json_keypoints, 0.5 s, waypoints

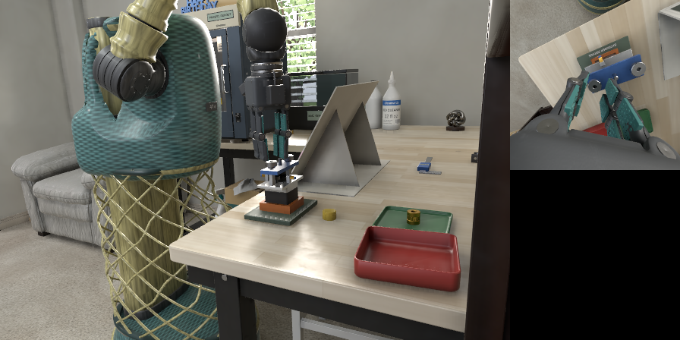R 557 -318 910, 0 0 -100, 66 75 0, 31. Camera 902 -1020 1054, -47 85 -23, 88 47 -6
{"arm": {"points": [557.1, -317.8, 1030.5, 540.6, -337.2, 910.5, 574.1, -299.3, 910.5]}}

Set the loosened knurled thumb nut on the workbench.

{"arm": {"points": [556.9, -317.7, 1024.3, 531.4, -315.6, 904.3, 581.8, -320.2, 904.2]}}
